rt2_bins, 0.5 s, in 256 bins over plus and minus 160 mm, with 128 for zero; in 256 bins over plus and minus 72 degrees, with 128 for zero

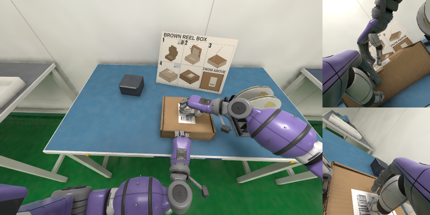R 489 -63 94, 19 37 -91, 38 83 41, 19, tips 16 29 125, 21 63 126, 4 63 125, -12 63 121. L 377 -59 47, 67 -1 -74, -74 2 -67, 14, tips 15 -31 124, 21 -62 125, 4 -59 124, -13 -63 122. Base. Camera 140 8 555, 62 7 -78, 11 -99 0

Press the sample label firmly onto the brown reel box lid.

0 123 128 128 128 128 128 175 128 130 128 128 128 128 128 128 128 128 128 128 125 128 128 128 128 128 207 128 128 128 128 128 128 129 126 128 128 128 128 128 128 128
